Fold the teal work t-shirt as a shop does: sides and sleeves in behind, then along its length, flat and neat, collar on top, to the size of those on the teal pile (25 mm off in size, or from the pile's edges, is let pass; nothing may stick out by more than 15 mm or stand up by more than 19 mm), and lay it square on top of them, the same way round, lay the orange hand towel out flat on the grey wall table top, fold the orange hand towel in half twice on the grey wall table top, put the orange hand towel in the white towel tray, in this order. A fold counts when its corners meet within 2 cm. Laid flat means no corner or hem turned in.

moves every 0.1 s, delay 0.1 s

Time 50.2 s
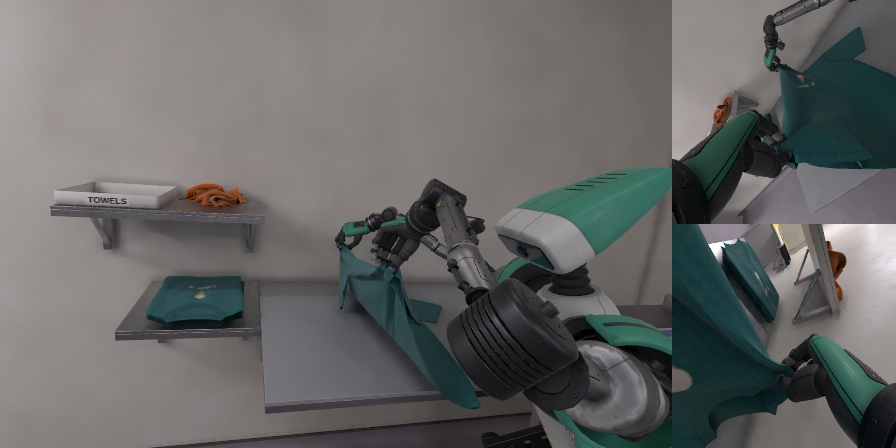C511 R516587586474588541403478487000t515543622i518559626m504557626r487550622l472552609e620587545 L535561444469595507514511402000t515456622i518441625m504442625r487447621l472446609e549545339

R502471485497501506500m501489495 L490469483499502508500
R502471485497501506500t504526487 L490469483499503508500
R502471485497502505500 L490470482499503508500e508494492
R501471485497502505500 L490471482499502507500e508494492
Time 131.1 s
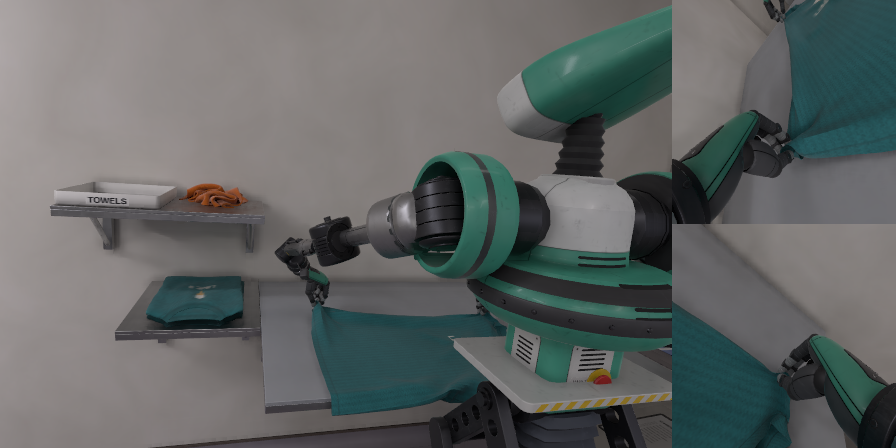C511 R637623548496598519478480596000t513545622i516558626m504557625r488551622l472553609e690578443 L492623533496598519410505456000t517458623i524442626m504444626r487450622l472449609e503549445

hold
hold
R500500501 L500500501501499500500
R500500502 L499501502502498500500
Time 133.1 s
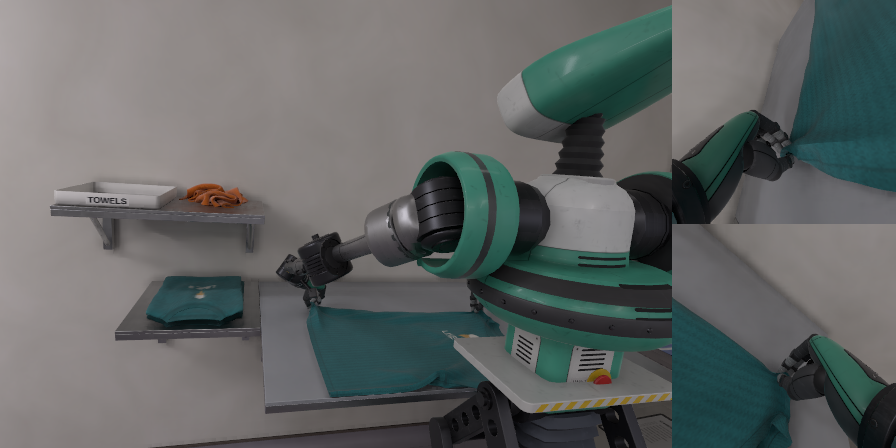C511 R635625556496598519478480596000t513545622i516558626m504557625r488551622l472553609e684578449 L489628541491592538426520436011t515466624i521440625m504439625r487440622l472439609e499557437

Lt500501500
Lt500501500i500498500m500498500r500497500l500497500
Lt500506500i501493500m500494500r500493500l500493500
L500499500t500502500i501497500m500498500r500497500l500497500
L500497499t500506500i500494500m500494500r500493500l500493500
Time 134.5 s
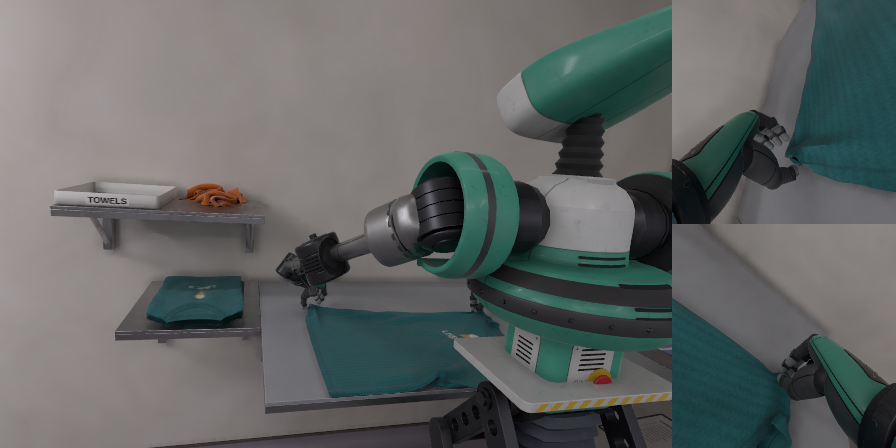C511 R636625557496598519478480596000t513545622i516558626m504557625r488551622l472553609e684578449 L489626541491592538426520436040t515481625i521426625m504425625r487425622l472423609e498557435

L500486497499497498500t500502500m500498500r500498500
L500483496499495498500t500504500i500496500m500496500r500496500l500496500
L500482494499494497500t500502500i500498500m500498500r500498500l500498500
L499484494498493497500t500505500i500495500m500495500r500495500l500495500
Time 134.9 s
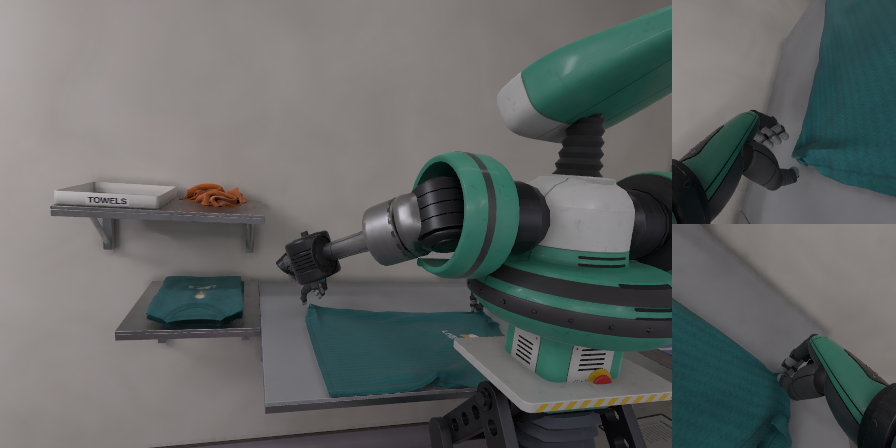C511 R635625557496598519478480596000t513545622i516558626m504557625r488551622l472553609e684578449 L489621539491593536430520432047t515484625i521422625m504422625r487421622l472420609e493555431

L500487494498492496500t500502500i500498500m500499500r500498500l500498500
L501491493497491495500t500506500i500494500m500495500r500495500l501495500e487489490
L501494492496490493500t500502500i500498500m500499500r500499500l500498500
L500494493495489492500t500506500i500494500m500494500r500494500l500495500
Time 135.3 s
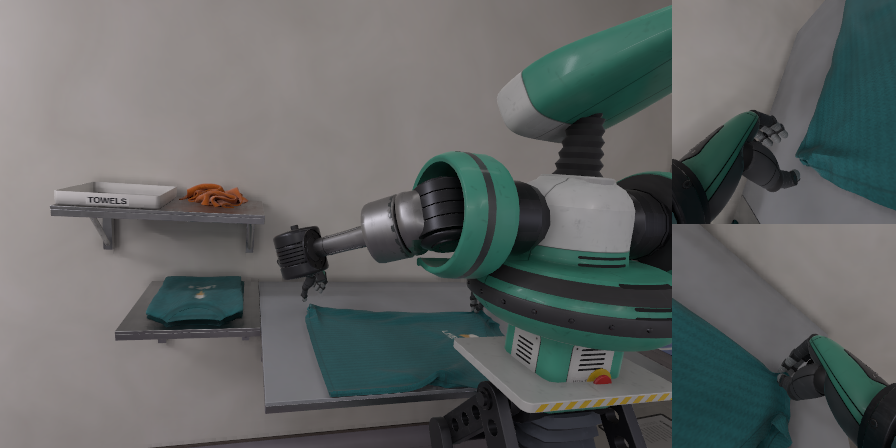C511 R636625557496598519478480596000t513545622i516558626m504557625r488551622l472553609e684578449 L489617536493595532440522423056t515488625i521418625m504418625r487417622l472415609e487552426

L501495493494488492500t500502500i500498500m500498500r500498500l500498500
L500496492493487492500t500506500i500495500m500494500r500494500l500496499
L501497492493486492500t501502500i500498500m500498500r500498500l500499500
L500497492493485492500t501505500i500496500m500495500r500496500l500496499
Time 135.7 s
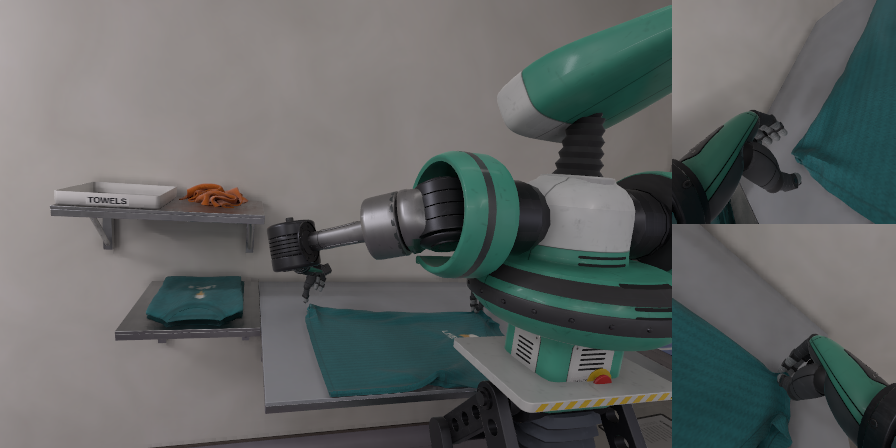C511 R635625556496598519478480596000t513545622i516558626m504557625r488551622l472553609e684578449 L490615533499597523457521412065t514493625i521413625m504413625r487413622l472411609e484548423

L501497493494485494500m500497500
L501498493494486496500
L503499494495486497500t500501500
L502501494495485498500
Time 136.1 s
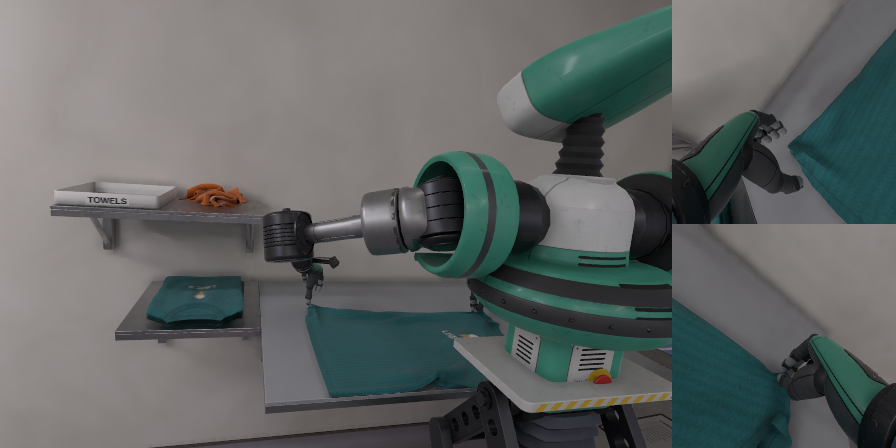C511 R635625556496598519478480596000t513545622i516558626m504557625r488551622l472553609e684578449 L490615529503599515477516404071t515496625i521410625m504410625r487410622l472408608e481544421

L503502494494485499500
L503503494494485499500e498491501
L503504494494485499500
L503506495495485500500
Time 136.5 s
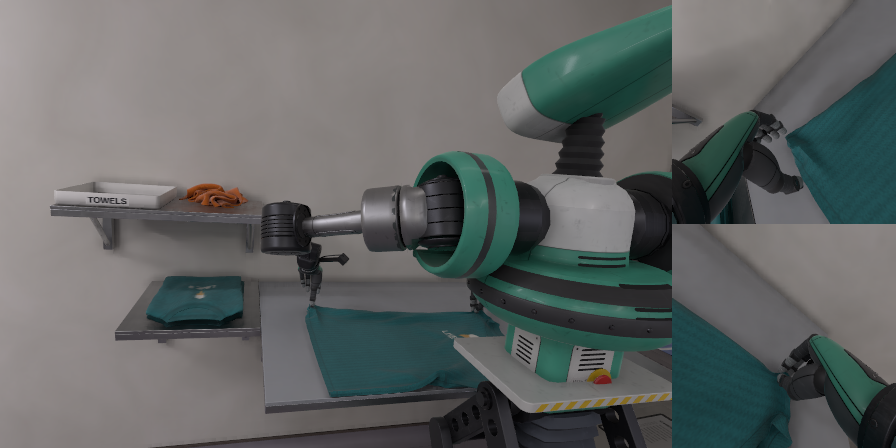C511 R635625556496598519478480596000t513545622i516558626m504557625r488551622l472553609e684578449 L491616527502600509498509400072t515497625i521410625m504410625r487410622l472408608e480540421

L503507495495486501500
L503507496495488501500
L503505497496490501500
L502503498497493501500
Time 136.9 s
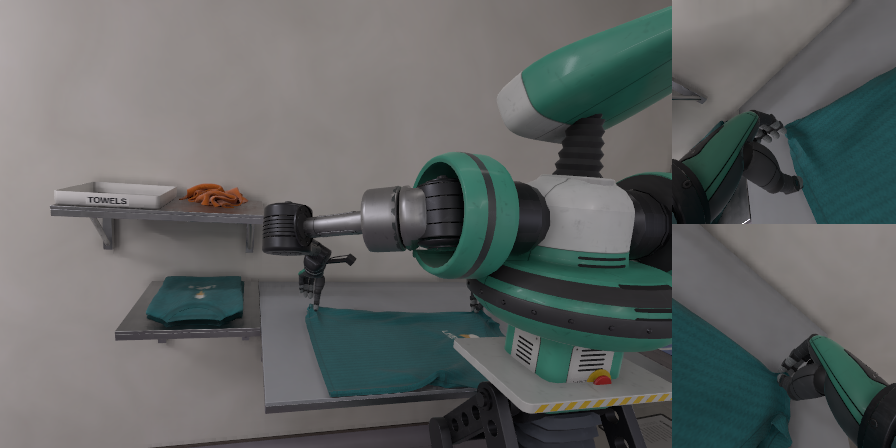C511 R635625556496598519478480596000t513545622i516558626m504557625r488551622l472553609e684578449 L492619525501600502516502401072t515497625i521410625m504410625r487410622l472408608e480540422

L501502499498495501500
hold
hold
hold
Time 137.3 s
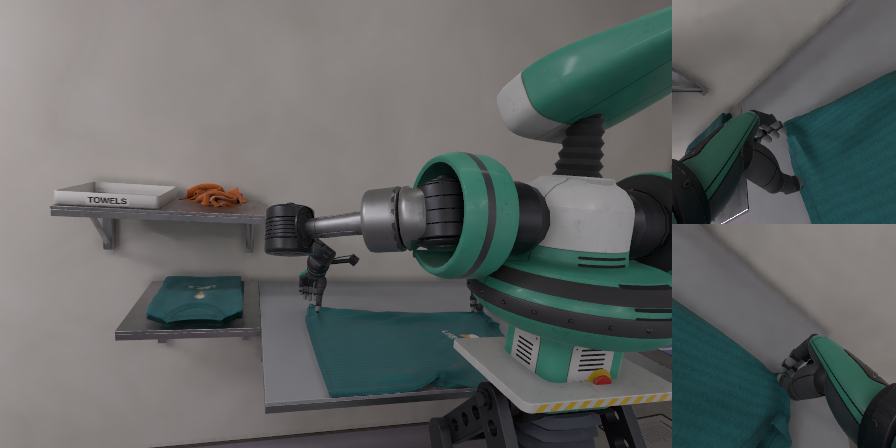C511 R635625557496598519478480596000t513545622i516558626m504557625r488551622l472553609e684578449 L493619524500600500522500402072t515497625i521410625m504410625r487410622l472408608e481541423

L500503500
L500508501t500499500i500501500m500501500r500501500l500501500
L501514502t500497500i500502500
L501518504t500499500m500502500r500502500l500501500
L501521504t500497500i500502500m500501500
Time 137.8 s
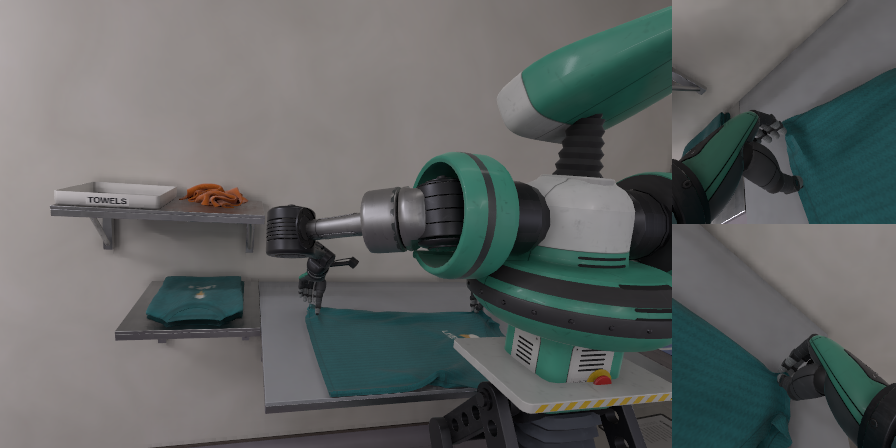C511 R635625556496598519478480596000t513545622i516558626m504557625r488551622l472553609e684578449 L493622525500600500522500402070t515496625i521411625m504410625r487410622l472409608e482542424

L500521504501500499500t500492500i500505500m500503500l500501501
L500517503t500499500i500501500m500501500r500503500l500502501
L500511502i500499500m500501500r500501500
L500505501l500501500
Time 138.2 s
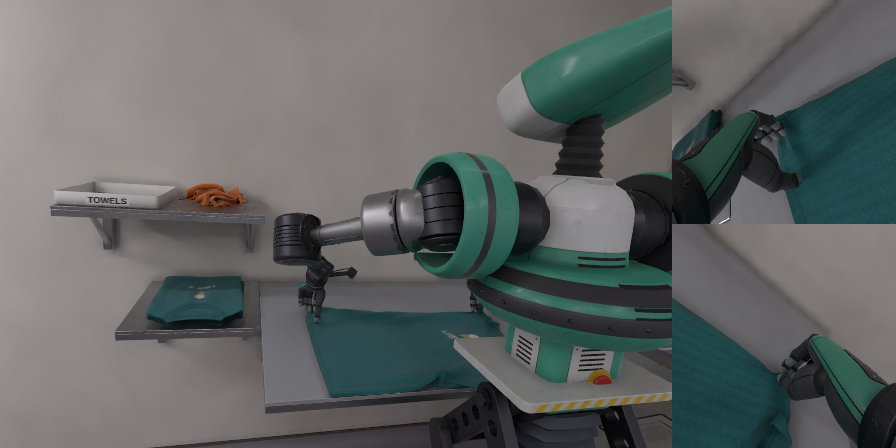C511 R635625557496598519478480596000t513545622i516558626m504557625r488551622l472553609e684578449 L493630526501600500522500402062t515490625i521415625m504413625r487412622l472410609e485546427

L500502500r500499500l500499500
hold
hold
hold
hold
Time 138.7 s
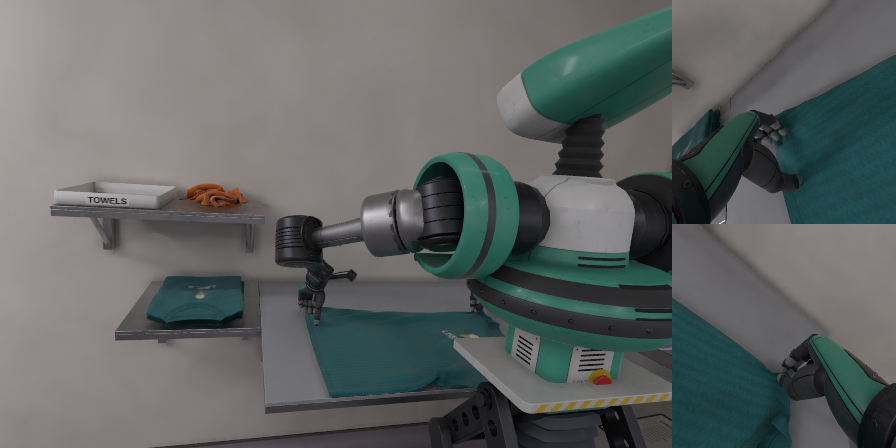C511 R635625556496598519478480596000t513545622i516558626m504557625r488551622l472553609e684578449 L493632527501600500522500402066t515494625i521413625m504413625r487412622l472410609e486547427

L500501500
L500503500
L501504500
L500504500
hold
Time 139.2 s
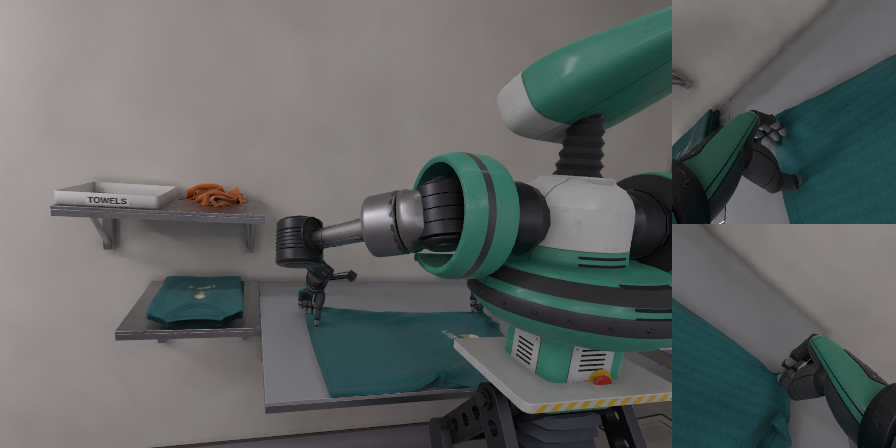C511 R636625556496598519478480596000t513545622i516558626m504557625r488551622l472553609e684578449 L493632527500600501522501402066t515494625i521413625m504413625r487412622l472410609e486548428

L500504499499500500500
hold
Lt500497500i500503500m500503500r500503500l500503500
L500503499t500495500m500502500r500506500l500506500
Lt501484499i500508500m500504500l500506500
Lt501475497i500513499m500507499r500505500l500504500
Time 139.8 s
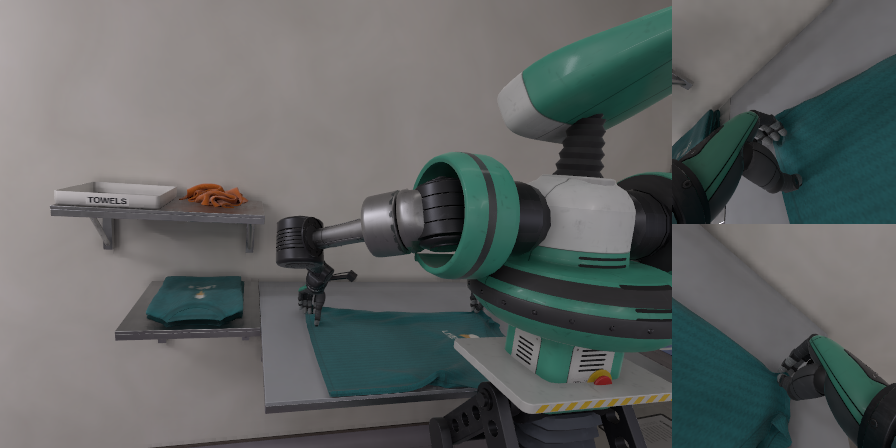C511 R636625556496598519478480596000t513545622i516558626m504557625r488551622l472553609e684578449 L493632527500600501522501402064t515493625i521414625m504414625r487415622l472414609e486548428

L500504499t502472495i499516498m500509499r500504500l500504500
Li499515498m500510499r500507500l500507500
Lt500493499i500510499m500508500r500510500l500509500
Lt499503501i500505500m500506500r500510500l500509500
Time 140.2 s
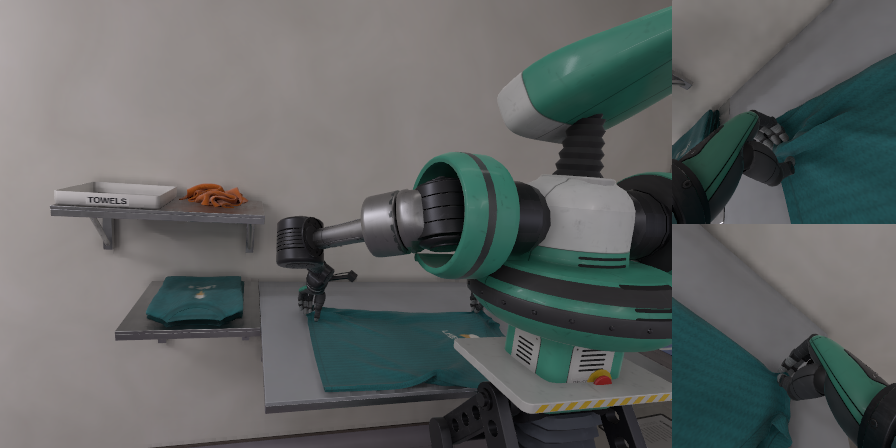C511 R636625556496598519478480596000t513545622i516558626m504557625r488551622l472553609e684578449 L493633527500600501522501402024t517465621i520428624m504424624r487421622l472420609e486548428

Lt499506502m500504501r500507500l500507500
L499504499t499508502i500499501m500501501r500502500l500502500
Lt499510502i500495501m500498501r500497500l500497500
Lt499512502i500493501m500496501r500494500l500494500
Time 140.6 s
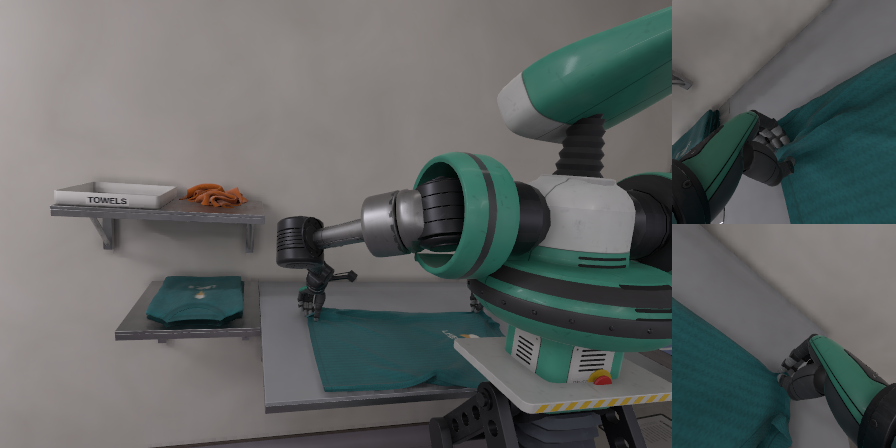C511 R636625556496598519478480596000t513545622i516558626m504557625r488551622l472553609e684578449 L493633527500600501522501402022t516469622i521433624m504430624r487431622l472429609e486548428

L499504498t499511502i500492502
Lt500510502i501493502m500496502
L499504499t500502501i501499501m500501501r500503500l500503500
Lt501495500i500501500m500501500r500506500l500506500
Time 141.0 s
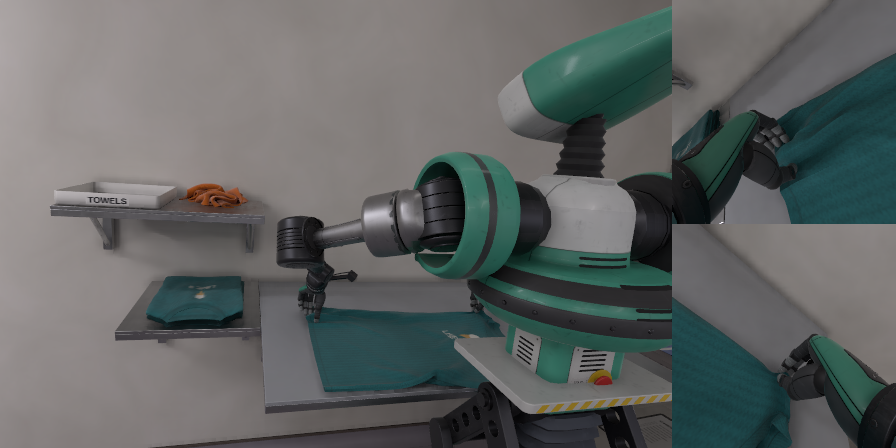C511 R636625556496598519478480596000t513545622i516558626m504557625r488551622l472553609e684578449 L493632527500600501522501402036t515479624i521428625m504426625r487425622l472424609e486548428

Lt501487498i500505499m500503499r500506500
L499504498t501484497i500506499m500504499l500504500
Lt501484496i500508499m500505499r500502500
Lt502482494i500511498m500507499r500503500l500503500
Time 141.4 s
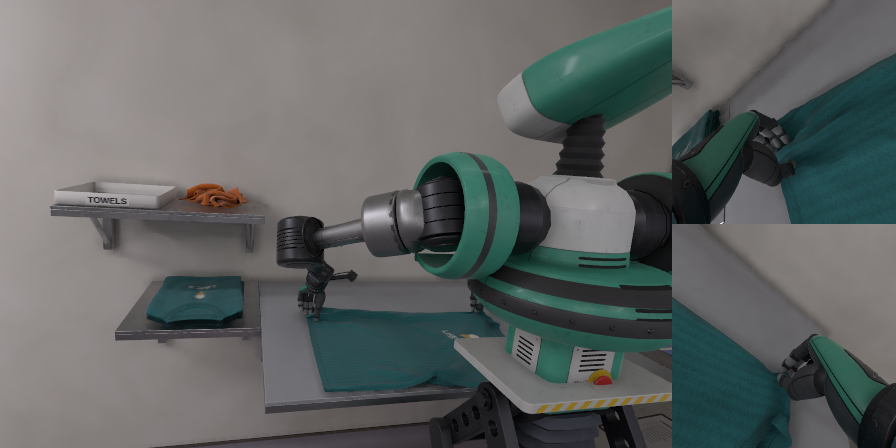C511 R636625556496598519478480596000t513545622i516558626m504557625r488551622l472553609e684578449 L493632527500600501522500402024t516469623i521431625m504429624r487431622l472429609e486548428

Lt502482493i499512497m500507499r500503500l500503500
Lt502484494i499511497m501507499r500504500l500504500
L500503499t501490496r500504500l500504500
Lt501493498i500507499r500504500l500504500
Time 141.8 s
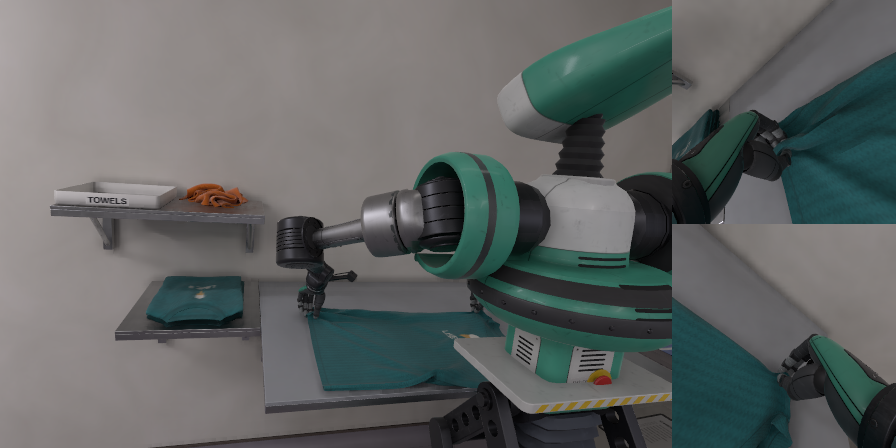C511 R636625556496598519478480596000t513545622i516558626m504557625r488551622l472553609e684578449 L493633527500600501522500402003t517455619i520439623m504436624r487435622l472433609e486548428

L499504499t500496499i500506499m500503500r500504500l500504500
Lt500500501i500504500
Lt500498500i500505499r500502500l501502500
Lt500496499i500505499m500503500r500502500l501502500
Lt501491497i500508498m500505499
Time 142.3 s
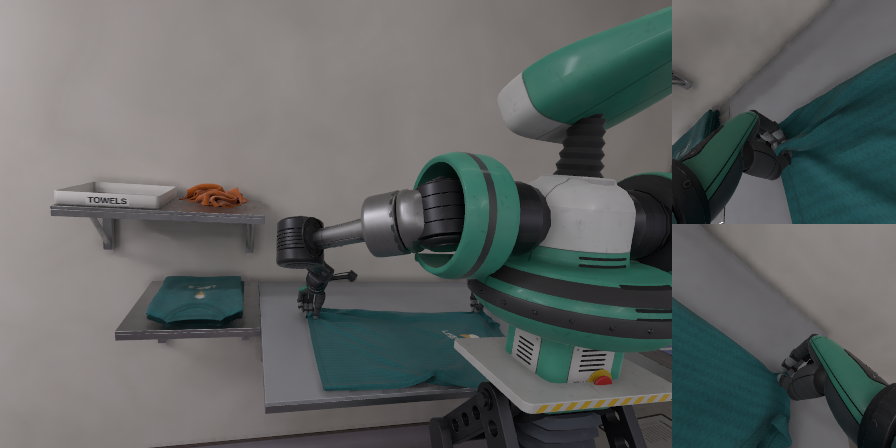C511 R636625556496598519478480596000t513545622i516558626m504557625r488551622l472553609e684578449 L493632527500600501522501402002t516456621i521440624m504438624r487441622l473439609e486548428

Lt502481491i500513495m500507497
Lt502480490i499514494m500508497r500502500l500501500
L500504499t502479489i499515494l500502500
Lt502480490
hold
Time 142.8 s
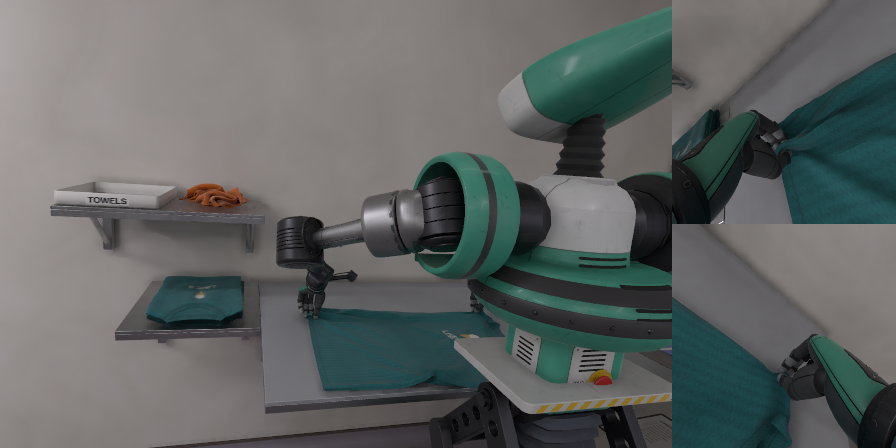C511 R636625556496598519478480596000t513545622i516558626m504557625r488551622l472553609e684578449 L493632527501600501522501402000t517455620i520440624m504441624r487443622l473440609e486548428

Lt502480490i500516494m501507498r500501500
Lt502479490i500517494
Ll500501500
Lt502479489m500507497r500501500
Lt502478489m500508497l500502500
Li498518493r500501500
R500499501 L500503499
R500497500 L500501499r500501500
R500494500 L499497498500500500500i498519493m500508496
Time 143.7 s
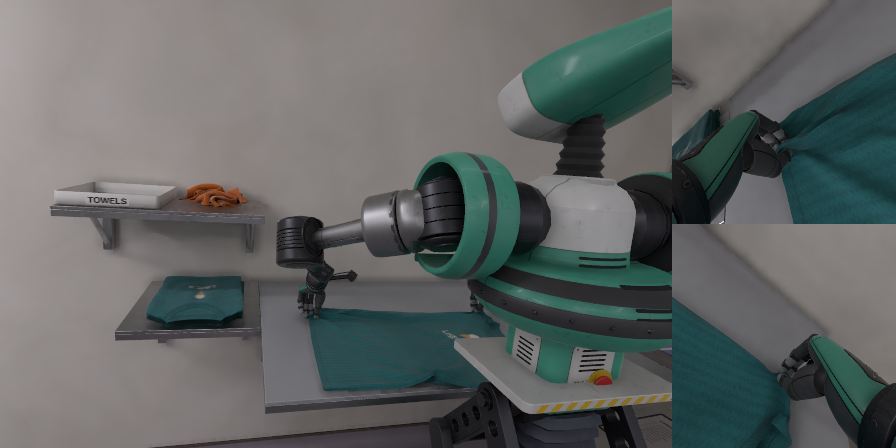C511 R636625556496598519478480596000t513545622i516558626m504557625r488551622l472553609e684578449 L493632527500600501522501402000t517455621i522439625m504441625r487445622l473444609e486548428

R500491499 L499492497501500501500t502478488
R500486498 L499485495502500501500t502478488m501508497r500501500l500501500
R500481496 L499478494502500501500
R501478494 L499475493502500501500t502477488i500520492
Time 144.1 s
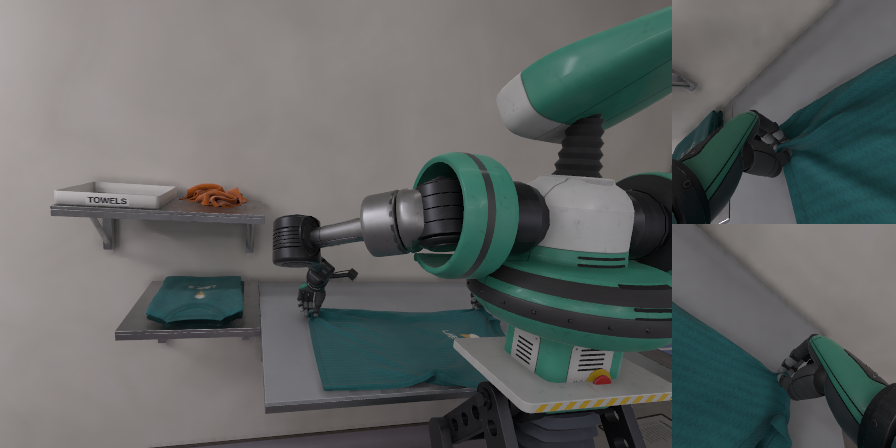C511 R636621556496598519478480596000t513545622i516558626m504557625r488551622l472553609e685577449 L493629526499600502522502402000t517454621i520439626m504443624r487446622l473444609e484546425

R502477494 L500475492503500501500
R502477493 L500475490503500500500r500501500
R502477492500500501500 L500476488503500500500m500508496
R502476490 L500475488503500500500
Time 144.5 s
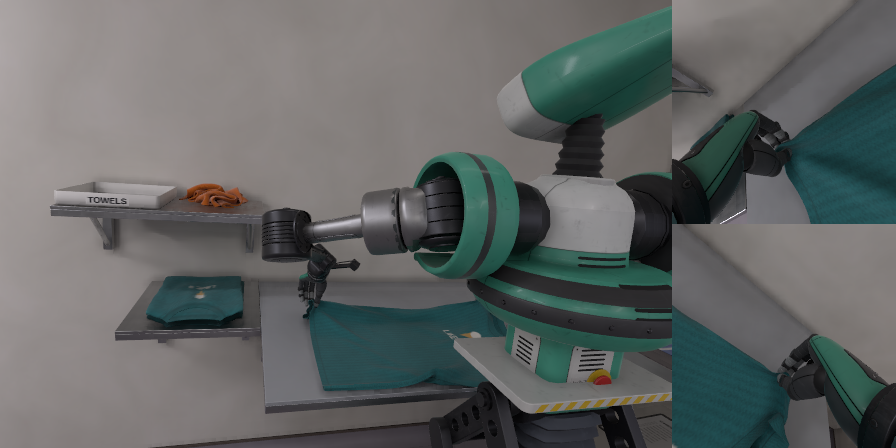C511 R636612554496598519478480596000t513545622i516558626m504557625r488551622l472553609e689576449 L493619523498600506522506403000t517453621i523440626m505443624r487446622l473445609e479543419

R503476488 L501476486503500501500m500507497
R503475487 L501476485503500501500l500501500
R503476487501500500500 L501477484503500500500
R503478487 L501479485503500500500
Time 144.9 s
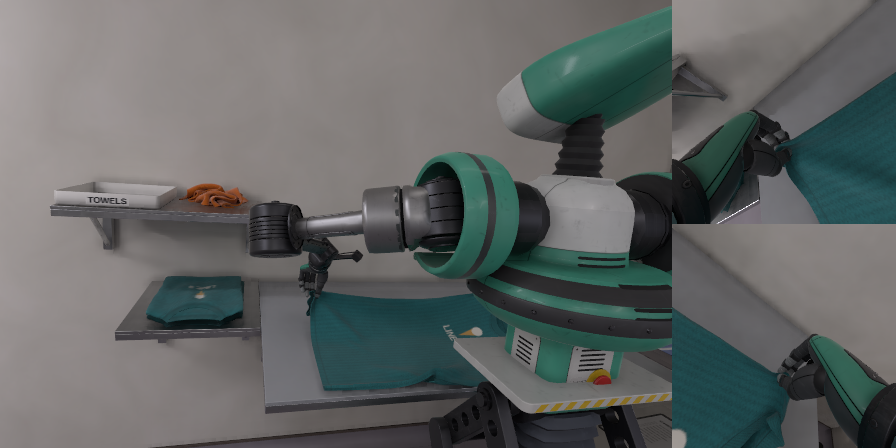C511 R637603549495598520479480596000t513545622i516558626m504557625r488551622l472553609e693573447 L493610517497599510522511403000t517453621i523439626m504444624r487447622l473445609e475539411

R503481489 L501483486503500500500t502478488e494489485
R502486492 L501488490
R501491495 L500492494501500500500
R501496497 L501496497
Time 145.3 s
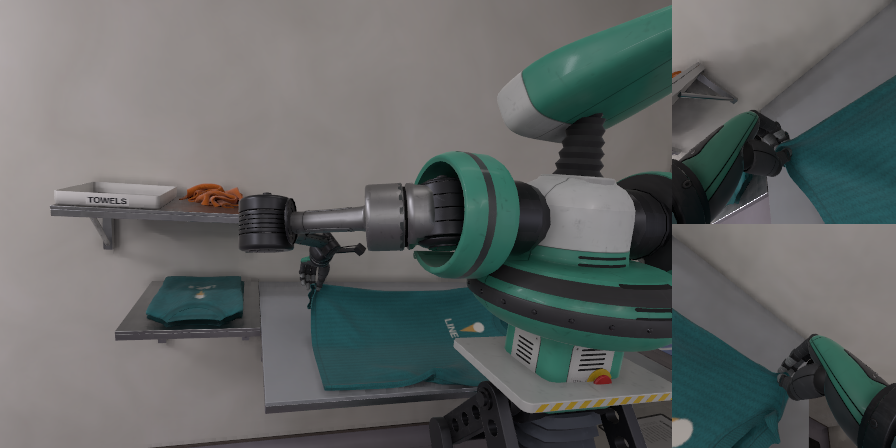C511 R638595544495598521479478595000t513545622i516558626m504557625r488551622l472553609e697571445 L494602512497599515522515404000t517453621i523439626m504444624r487447622l473446609e473535405

hold
L500499500
hold
hold
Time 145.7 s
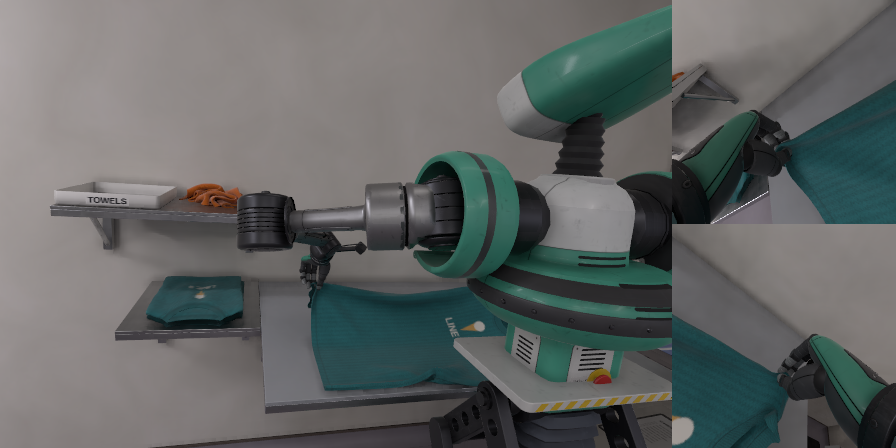C511 R638594544495598521479479595000t513545622i516558626m504557625r488551622l472553609e698571444 L494601511497599515522515404000t517453621i523439626m504444624r487447622l473446609e473534404

hold
R500499500
hold
R499499500
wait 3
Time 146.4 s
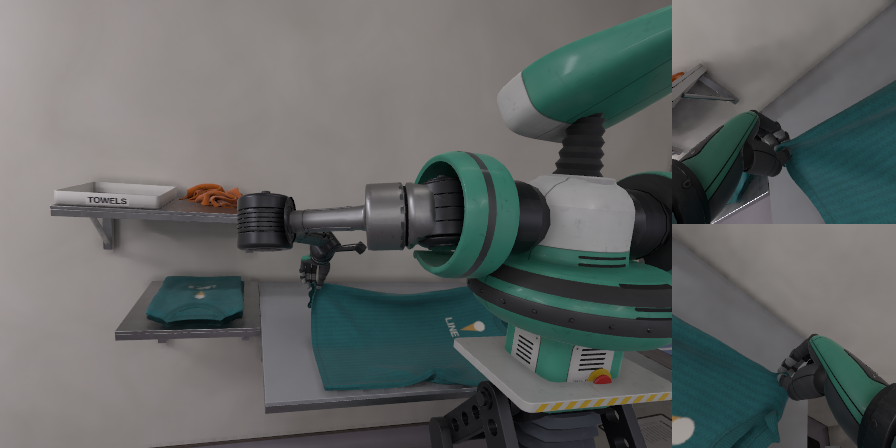C511 R638594544495598521478479595000t513545622i516558626m504557625r488551622l472553609e697571445 L494601511497599515522515404000t517453621i523439626m504444624r487447622l473446609e473534404

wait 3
R501498499 L500498498
R501496497501500500500 L500495497501500500500
R501491495 L500490494
R502487492 L501486491502500501500
R503482490501500500500 L501482488503500501500
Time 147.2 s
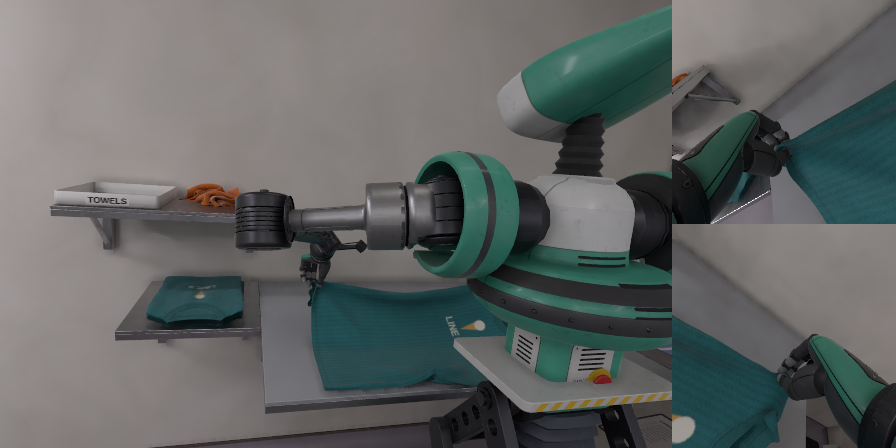C511 R638592542495598522479478595000t513545622i516558626m504557625r488551622l472553609e698570444 L494599510497599516522516404000t517453621i523439626m504444624r487447622l473446609e472534402

R504479487502500500500 L502479486
R503477486502500501500 L501477485503500500500
R503477486e513488495 L501476485503500501500
R503476487501500500500e512488497 L501477485503500501500
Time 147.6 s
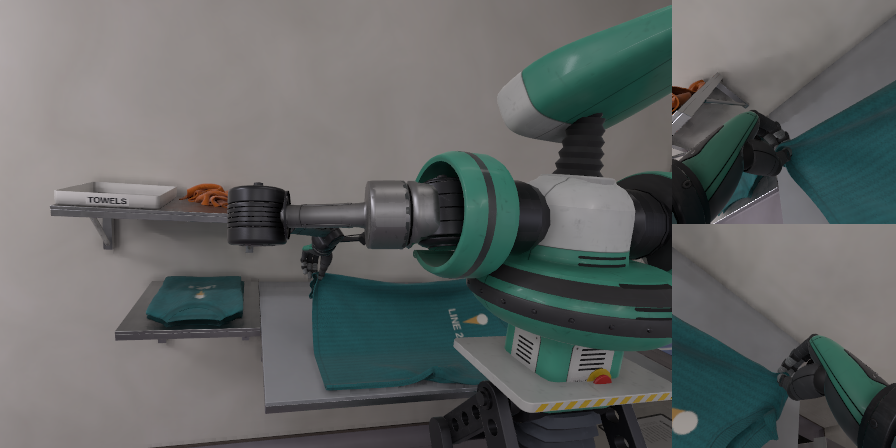C511 R640583537494597524479475594000t513545622i516558626m504557625r488551622l472553609e702568442 L495590504495598520522521405000t517453621i523439626m504444624r487447622l473446609e471530396

R504477487501500500500 L501477485503501500500
R504477487501499501500 L501477485503501500500
R503477487501500501500 L502477486503500501500
R503480488501500500500 L502480487502500501500
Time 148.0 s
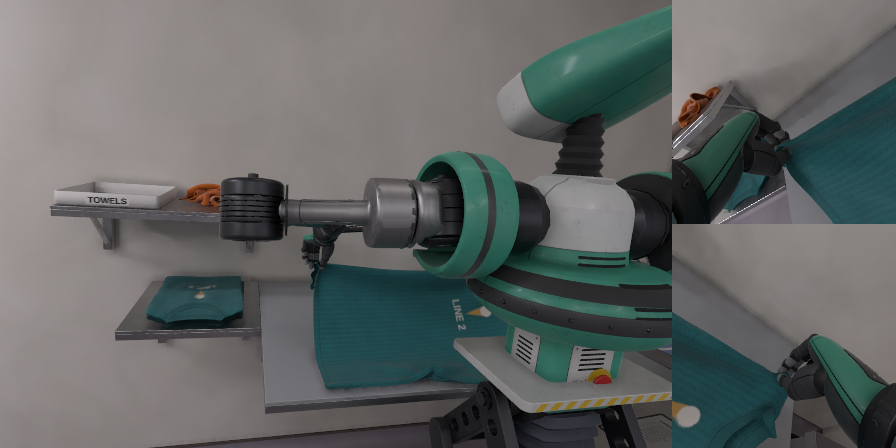C511 R641574532494596526478473594000t513545622i516558626m504557625r488551622l472553609e707563440 L496581499495597524521525406000t517453621i523439626m504444624r487447622l473446609e470526387

R502484491501500500500 L501484490502500500500
R502489494 L500489493
R501493496 L500493496
L500497498500500500500
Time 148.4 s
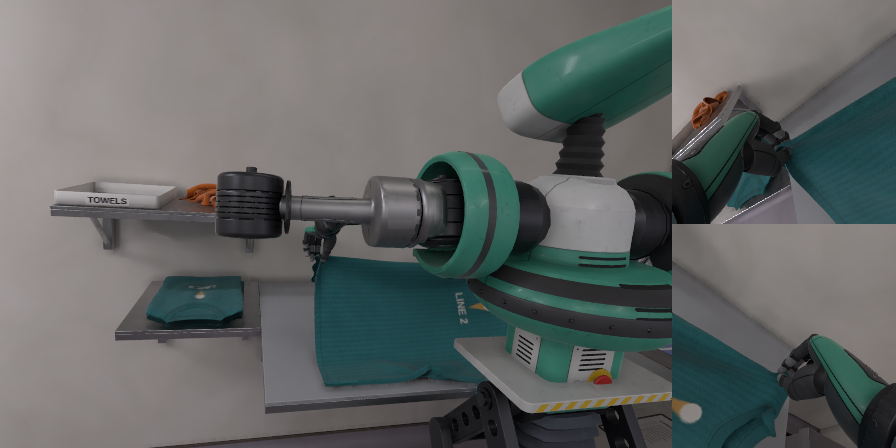C511 R642568528494596527479472594000t513545622i516558626m504557625r488551622l472553609e709561439 L496575495494596527521528406000t517453621i523439626m504444624r487447622l473446609e471524382

hold
hold
hold
hold
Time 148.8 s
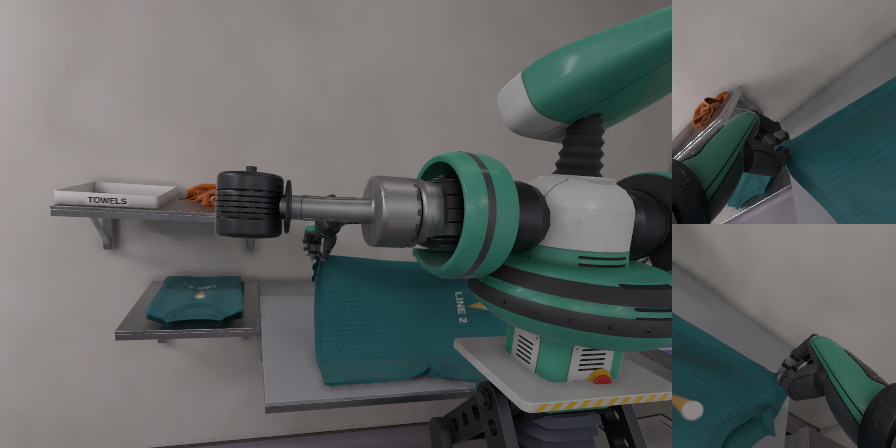C511 R642568528494596527478472594000t513545622i516558626m504557625r488551622l472553609e709561439 L496575495494596527521528406000t517453621i523439626m504444624r487447622l473446609e471523381

hold
hold
hold
hold
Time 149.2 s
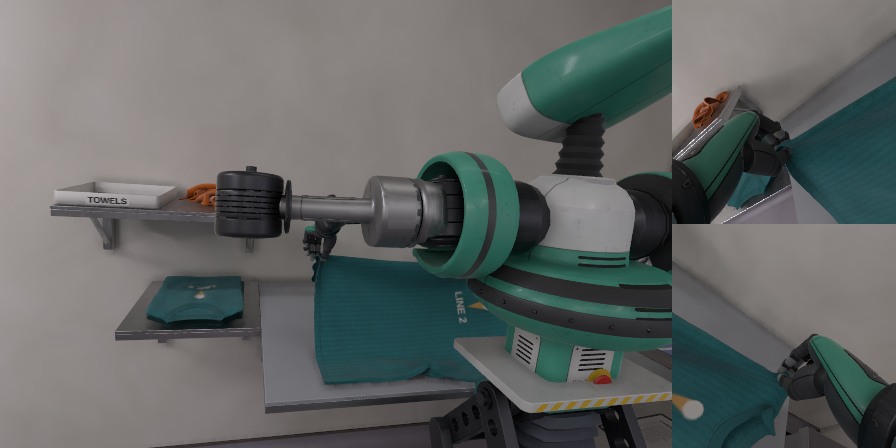C511 R642568528494596527478472594000t513545622i516558626m504557625r488551622l472553609e709561439 L496575495494596527521528406000t517453621i523439626m504444624r487447622l473446609e471523381

hold
hold
hold
hold
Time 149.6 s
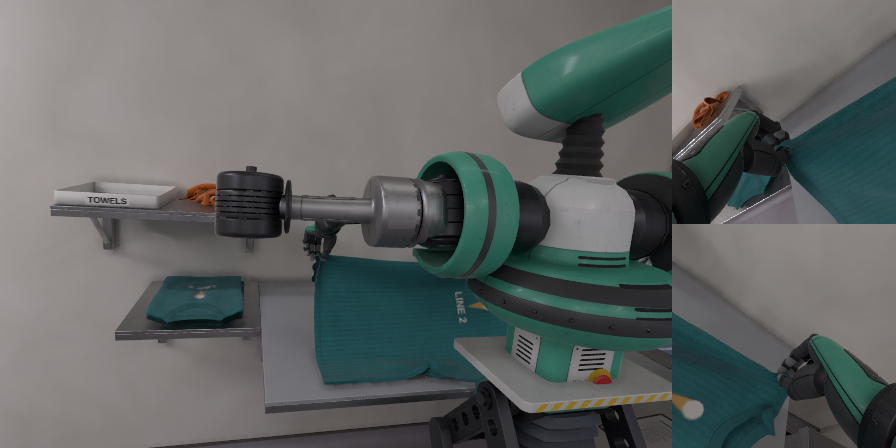C511 R642568528494596527478472594000t513545622i516558626m504557625r488551622l472553609e709561439 L496575495494596527521528406000t517453621i523439626m504444624r487447622l473446609e471523381

hold
hold
hold
hold
